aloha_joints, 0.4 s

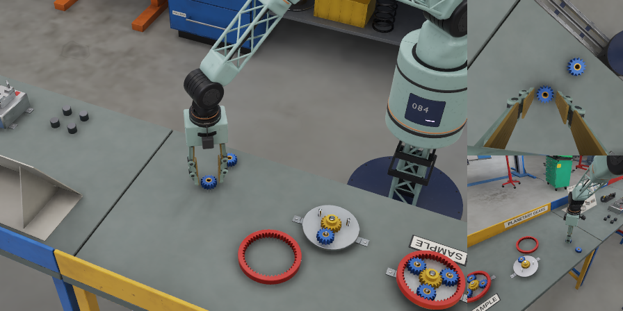R joints 36 54 81 0 45 -67, 775 -532 43, 0 0 -100, -53 85 0, 61. Torso joints 166. Camera 1998 112 1479, -65 -30 -70, -41 91 -1
[0.620, 0.942, 1.411, 0.000, 0.794, -1.173, 0.35, 0.166]

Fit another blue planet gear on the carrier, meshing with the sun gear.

[0.620, 0.954, 1.415, 0.000, 0.773, -1.173, 0.35, 0.166]
